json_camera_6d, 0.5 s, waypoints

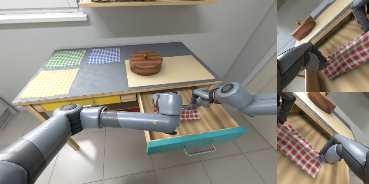R 300 68 609, -1 68 73, -21 -72 66, 0, tips 15 37 124, 24 49 124, 6 48 125, -14 43 56. L 114 87 591, 0 66 75, 9 74 -66, 0, tips 16 -37 124, 24 -51 125, 6 -50 124, -14 -43 56. Base. Head 0 45. Camera 1220, 0 -71 -71
{"right": {"position": [0.300, 0.068, 0.609], "rotation": [-0.977, 0.152, -0.149, -0.213, -0.719, 0.662], "gripper": 0.000, "thumb": [0.015, 0.037, 0.124], "index": [0.024, 0.049, 0.124], "middle": [0.006, 0.048, 0.125], "ring": [-0.014, 0.043, 0.056]}, "left": {"position": [0.114, 0.087, 0.591], "rotation": [0.996, -0.066, 0.063, 0.091, 0.744, -0.662], "gripper": 0.000, "thumb": [0.016, -0.037, 0.124], "index": [0.024, -0.051, 0.125], "middle": [0.006, -0.050, 0.124], "ring": [-0.014, -0.043, 0.056]}, "base": [0.000, 0.000, 0.000], "head": [-0.002, 0.785]}

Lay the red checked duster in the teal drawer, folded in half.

{"right": {"position": [0.314, 0.008, 0.436], "rotation": [-0.976, 0.151, -0.156, -0.209, -0.842, 0.497], "gripper": 0.000, "thumb": [0.021, 0.071, 0.108], "index": [0.022, 0.031, 0.116], "middle": [0.006, 0.032, 0.114], "ring": [-0.013, 0.043, 0.056]}, "left": {"position": [0.127, 0.028, 0.417], "rotation": [0.996, -0.062, 0.064, 0.086, 0.865, -0.495], "gripper": 0.000, "thumb": [0.022, -0.071, 0.107], "index": [0.022, -0.031, 0.116], "middle": [0.006, -0.035, 0.115], "ring": [-0.013, -0.043, 0.056]}, "base": [0.000, 0.000, 0.000], "head": [0.000, 0.785]}
